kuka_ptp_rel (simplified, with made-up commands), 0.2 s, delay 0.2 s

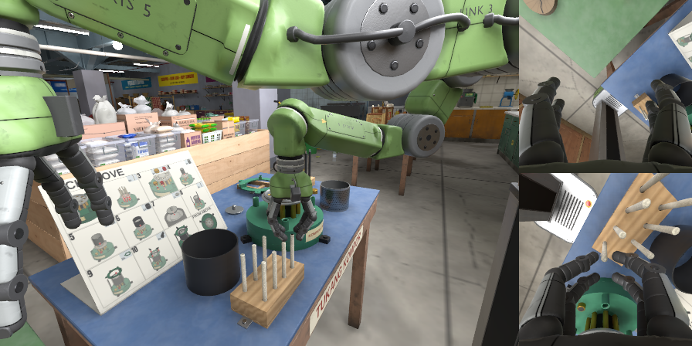R joints -44 -9 24 91 131 133 142, 337 53 885, 0 0 -100, 83 55 0, 18, tips 18 -17 146, 18 17 146, -18 17 146, -18 -17 147. L joints 42 -21 91 42 121 147 -152, 383 472 1059, 0 0 -100, 64 -77 0, 126, tips 18 74 147, 18 -74 147, -18 -74 147, -18 74 147. Torso joints 824. Base. Camera 111 544 1186, 51 -82 -28, -85 -52 -4

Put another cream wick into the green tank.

R: GRIP(9.1)
R: SET_thumb({thumb_x 0.0, thumb_y 2.0, thumb_z 0.0})
R: SET_index({index_x 0.0, index_y -2.6, index_z 0.0})
R: SET_middle({middle_x 0.0, middle_y -2.1, middle_z 0.0})
R: SET_ring({ring_x 0.0, ring_y 2.4, ring_z 0.0})
